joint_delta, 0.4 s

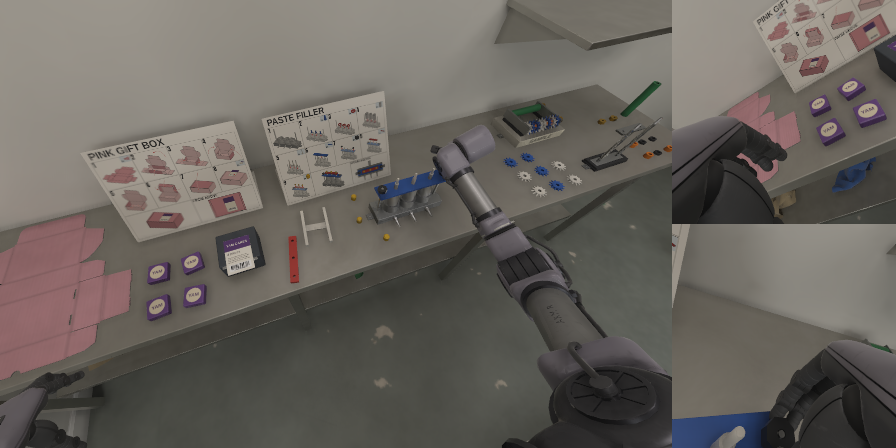R joints 22 44 75 16 -73 43, 520 -666 147, 0 0 -100, 61 -79 0, 19, tips 9 27 124, 22 60 125, 5 61 125, -12 41 57, -27 39 53. L joints 2 39 134 31 -92 26, 443 358 216, 0 0 -100, -100 0 0, 96, tips 15 12 123, 26 -105 124, 5 -106 125, -16 -106 122, -40 -102 103. Torso joints 526. Base. Head -34 58. Camera 217 -39 776, 44 -30 -85, -56 -83 0

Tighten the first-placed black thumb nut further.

R493508505519511480485t516540482i498480491m500478489r500500499l500501499 L500502500501501501500 B500500500
